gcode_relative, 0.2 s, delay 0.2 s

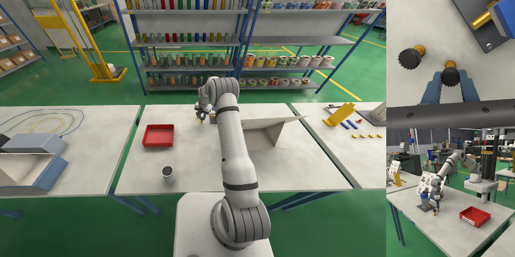R 719 80 916, 0 1 -100, -50 -87 0, 28. Base. Head 0 49. Camera 2 150 1604, 66 0 -75, 0 -100 0

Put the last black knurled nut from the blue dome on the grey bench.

G91 G1 X0.0 Y0.0 Z0.0 A0.0 B0.0 C0.2 S38.6
